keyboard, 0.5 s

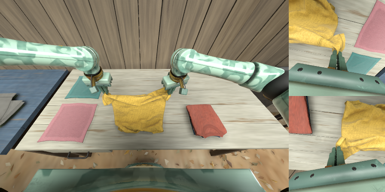R 140 400 340, 0 99 14, -94 4 -33, 3. L -209 392 338, -1 99 13, -100 -1 0, 4. Base. Head 0 52. Camera 1381, 0 79 61, 100 0 0

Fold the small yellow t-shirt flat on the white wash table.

R> d2 r63 s55 k4 e3 x3 L> d1 r64 s55 k3 z2
